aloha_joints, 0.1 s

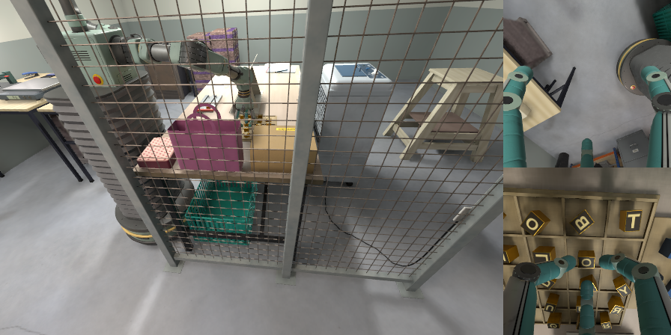R joints 83 119 -113 95 -109 73 69, 100 -680 55, -1 0 -100, 40 91 0, 36, tips 0 -25 146, 23 13 146, -23 13 146. L joints 92 -15 76 97 -46 -131 55, 467 413 270, 0 0 -100, 0 -100 0, 142, tips 0 82 147, 71 -41 147, -71 -41 147. Torso joints 356. Base. Camera -905 -906 579, 76 16 -63, 17 -98 -5
[1.601, -0.256, 1.328, 1.687, -0.799, -2.287, 0.959, 1.00, 0.000, 0.082, 0.147, 0.071, -0.041, 0.147, -0.071, -0.041, 0.147, 1.457, 2.070, -1.967, 1.655, -1.906, 1.269, 1.204, 0.25, 0.000, -0.025, 0.146, 0.023, 0.013, 0.146, -0.023, 0.013, 0.146, 0.356, 0.000, 0.000, 0.000]

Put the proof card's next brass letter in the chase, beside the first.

[1.600, -0.257, 1.328, 1.687, -0.799, -2.286, 0.959, 1.00, 0.000, 0.082, 0.147, 0.071, -0.041, 0.147, -0.071, -0.041, 0.147, 1.484, 2.052, -2.037, 1.634, -1.895, 1.212, 1.191, 0.25, 0.000, -0.025, 0.146, 0.023, 0.013, 0.146, -0.023, 0.013, 0.146, 0.356, 0.000, 0.000, 0.000]
